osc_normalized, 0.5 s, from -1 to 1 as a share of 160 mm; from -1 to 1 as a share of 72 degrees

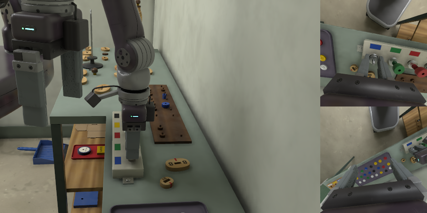R 353 -216 264, 0 0 -100, 0 100 0, 94. L 396 29 55, -1 1 -100, -33 94 1, 27. Base. Camera 572 -602 442, -17 91 -39, 98 20 5

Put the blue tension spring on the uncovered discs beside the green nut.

[0.000, 0.000, 0.000, 0.000, 0.000, 0.000, -1.00, -0.001, -0.003, -0.023, -0.006, 0.002, 0.000, 0.22, 0.000, 0.000, 0.000]
